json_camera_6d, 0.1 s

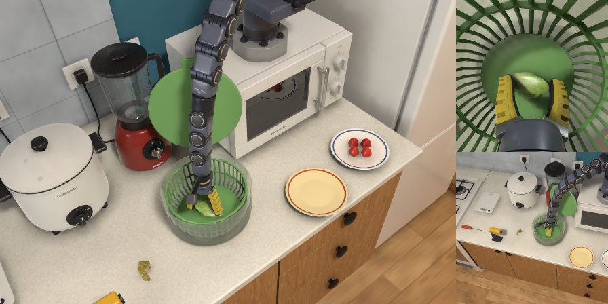R -65 151 1176, 2 84 54, -94 -17 29, 56. Camera 992, -6 -68 -73
{"arm": {"position": [-0.065, 0.151, 1.176], "rotation": [-0.337, 0.518, -0.786, -0.941, -0.166, 0.294], "gripper": 0.056}}

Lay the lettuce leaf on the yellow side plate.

{"arm": {"position": [-0.063, 0.150, 1.176], "rotation": [-0.335, 0.513, -0.791, -0.942, -0.170, 0.289], "gripper": 0.047}}
